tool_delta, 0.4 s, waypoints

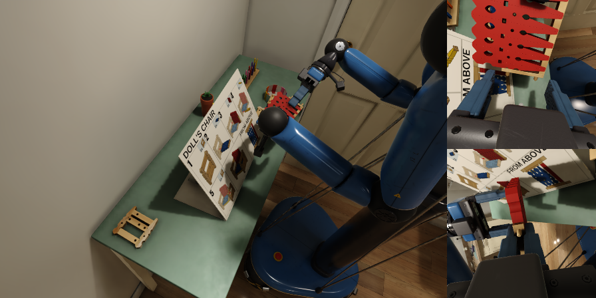R 276 577 663, -59 60 -54, 25 77 59, 13. L 209 627 584, 25 76 59, 78 21 -59, 74. Base. Camera 784, 5 79 62, 100 -6 0

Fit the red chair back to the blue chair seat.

R518503477494514507488 L499500481500500499500 B500500500
